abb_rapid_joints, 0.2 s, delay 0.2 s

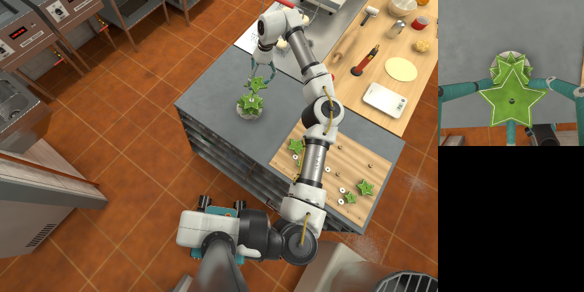R joints 100 15 -87 42 -89 101 -1, 698 -88 242, -1 -1 -100, -88 -47 1, 70, tips 0 -39 199, 33 19 199, -41 24 199. Torso joints 404. Base. Camera 46 2 1024, 36 5 -93, 14 -99 0
MoveAbsJ [99.8,15.3,-87.0,42.2,-88.9,100.5,-1.1], vmax, fine, tool0;
g_MoveTo 70.2;
Set_thumb [0.0,-38.8,198.6];
Set_index [32.7,19.5,198.8];
Set_middle [-41.1,23.9,198.8];
Set_torso [404.4];
Set_base [0.0,0.0,0.0];

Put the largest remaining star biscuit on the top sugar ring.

MoveAbsJ [95.8,16.1,-88.0,44.2,-90.1,96.7,0.0], vmax, fine, tool0;
g_MoveTo 54.8;
Set_thumb [-1.0,-33.2,197.8];
Set_index [24.6,20.3,197.8];
Set_middle [-24.2,13.5,195.7];
